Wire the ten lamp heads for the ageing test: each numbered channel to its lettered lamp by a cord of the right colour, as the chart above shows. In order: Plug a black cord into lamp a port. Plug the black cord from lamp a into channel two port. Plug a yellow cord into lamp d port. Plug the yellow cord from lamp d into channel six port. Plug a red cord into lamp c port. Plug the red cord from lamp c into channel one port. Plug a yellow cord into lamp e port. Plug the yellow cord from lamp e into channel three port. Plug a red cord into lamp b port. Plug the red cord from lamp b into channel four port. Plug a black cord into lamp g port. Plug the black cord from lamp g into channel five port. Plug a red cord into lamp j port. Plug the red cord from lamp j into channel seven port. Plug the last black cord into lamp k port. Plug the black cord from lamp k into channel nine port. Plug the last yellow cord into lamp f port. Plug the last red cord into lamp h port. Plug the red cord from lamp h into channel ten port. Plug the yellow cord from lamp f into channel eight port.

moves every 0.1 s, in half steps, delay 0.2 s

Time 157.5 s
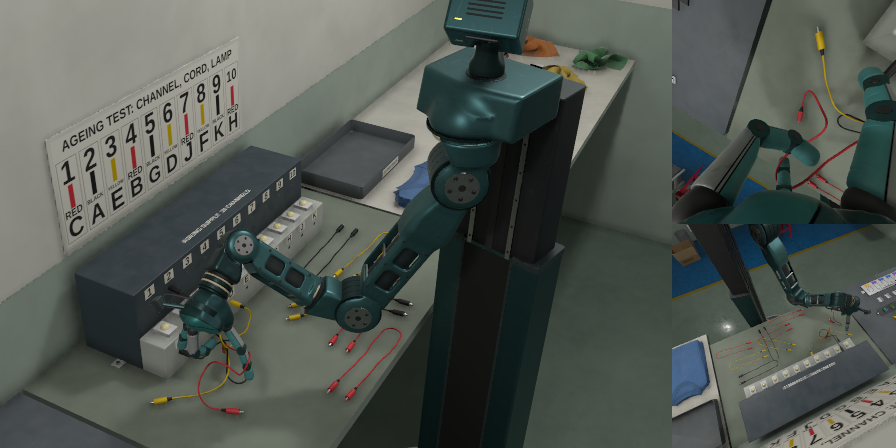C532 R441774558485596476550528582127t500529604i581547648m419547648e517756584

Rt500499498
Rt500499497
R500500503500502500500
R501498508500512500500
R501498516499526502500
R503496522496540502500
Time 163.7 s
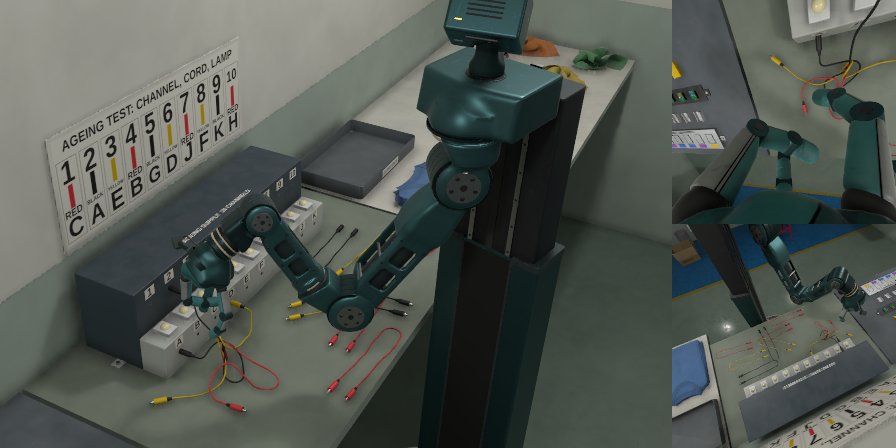C532 R440755570476597492591525533064t500529607i540523653m460523653e513754582

Ri490494502m510494502
hold
Ri490494501m510494501
Ri488493499m512493499
Ri487493499m513493499
Ri488493498m512493498
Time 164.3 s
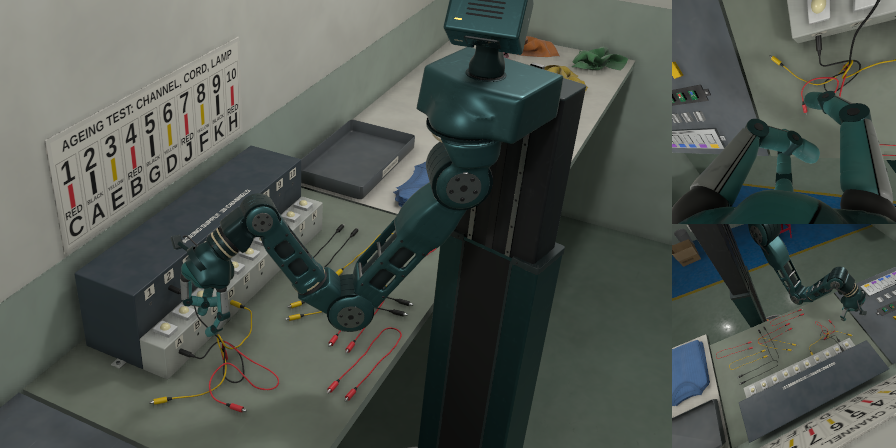C532 R440755570476597492591525533050t500530606i530517654m470518654e513754582

hold
hold
hold
R493522500499502504500
R483550500496502509500
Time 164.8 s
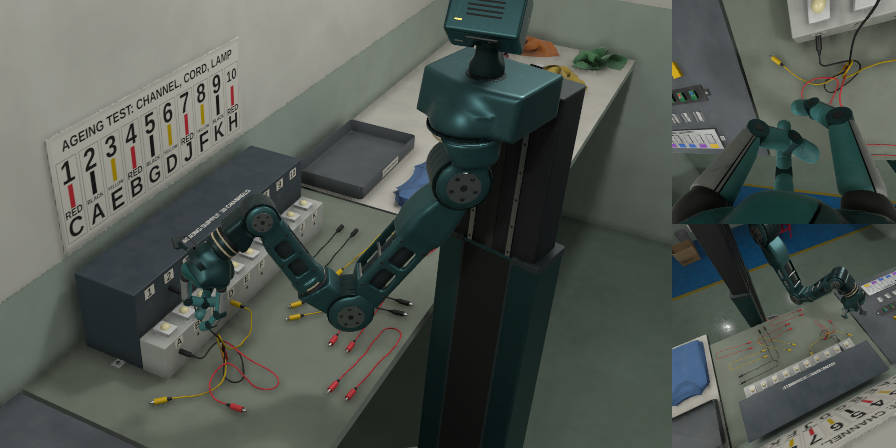C532 R440755570476597492591525533028t500530606i516509652m484509652e513754582

R472588497494502515500
R462614497493504520500
R459630494493504522500
R459628494492504524500
R468602496494504521500
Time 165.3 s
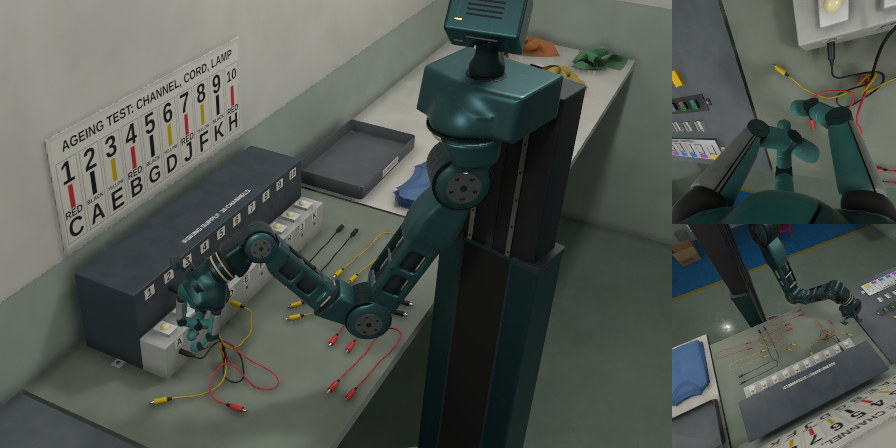C532 R433774569466593488589536529027t500529607i515509652m485509652e527761583

R478572499496504515500
R488536499498502509500
R496516499
hold
hold
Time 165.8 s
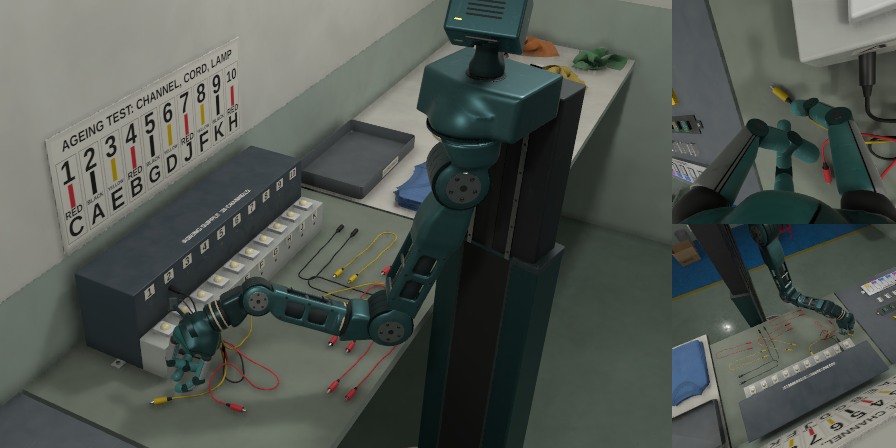C532 R427793569455588486584547526027t500530607i515509652m485509652e533763583

hold
R493512500
R485524496
R481532496499502502500
R482534494
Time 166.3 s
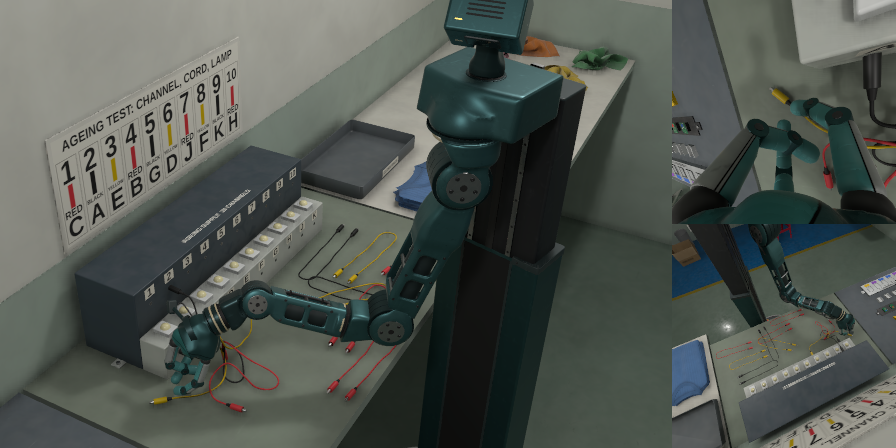C532 R426795568454588486584548526027t500530606i515509652m485509652e532763583

R488532496
R494524498
R500514500
hold
R500508500i501501501m499501501
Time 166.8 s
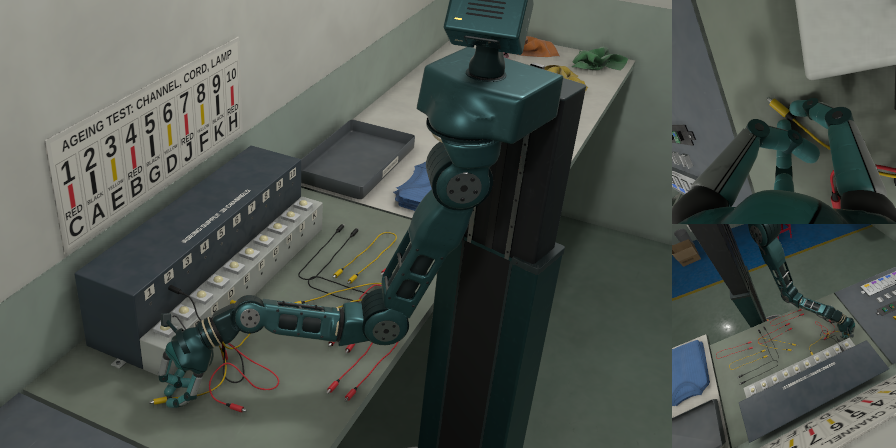C532 R422802567453587486584549525026t500530607i515509652m485509652e530762582

Ri502501502m498501502
Ri492495500m508495500
Ri485491492m515491492
hold
Ri493496495m507497495
Ri495498497m505498497
